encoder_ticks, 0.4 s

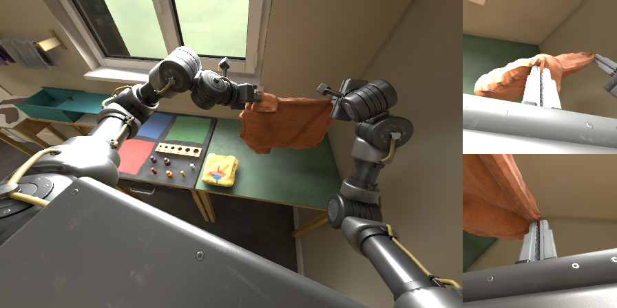R joints 46 -3 -9 105 -39 -92 -47, 701 -133 467, 85 6 -52, 52 6 85, 3. L joints 68 37 -47 125 -71 -43 147, 604 127 474, 77 -46 -43, -26 -86 44, 3. Torso joints 900. Base. Head 22 53. Camera 121 28 787, 56 23 -80, 38 -93 0
2566,2015,1948,3241,1606,999,1516,3,2818,2470,1510,3467,1245,1557,3723,3,900,0,0,2048,2299,2651

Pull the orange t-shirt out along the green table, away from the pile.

2567,2017,1945,3236,1607,1003,1518,6,2815,2470,1511,3463,1249,1558,3716,1,900,0,0,2048,2297,2651
